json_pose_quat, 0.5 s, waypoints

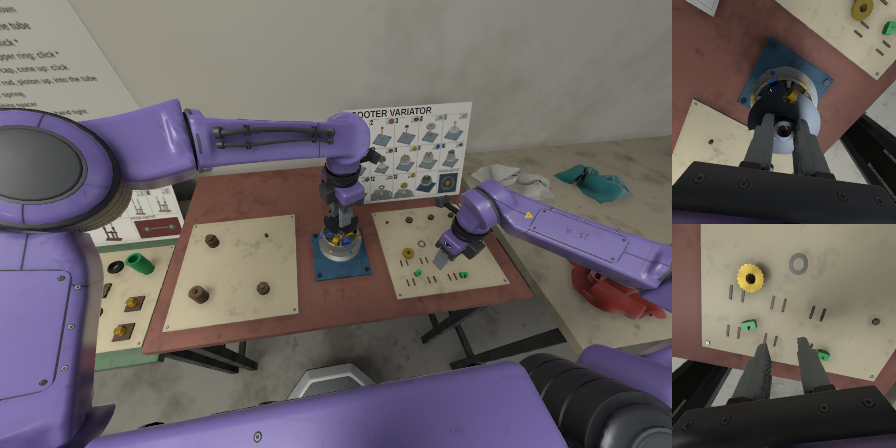R 369 -332 75, -1 0 -100, 40 -92 0, 33. L 470 -76 174, 0 0 -100, -93 -36 0, 25. Base. Head -9 53. Camera 124 -11 605, 60 -9 -80, -15 -99 0
{"right": {"position": [0.369, -0.332, 0.075], "rotation": [0.001, -0.979, -0.205, 0.002], "gripper": 0.033}, "left": {"position": [0.470, -0.076, 0.174], "rotation": [0.002, -0.825, 0.566, -0.001], "gripper": 0.025}, "base": [0.000, 0.000, 0.000], "head": [-0.150, 0.919]}

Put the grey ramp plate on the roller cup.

{"left": {"position": [0.471, -0.075, 0.156], "gripper": 0.000}}
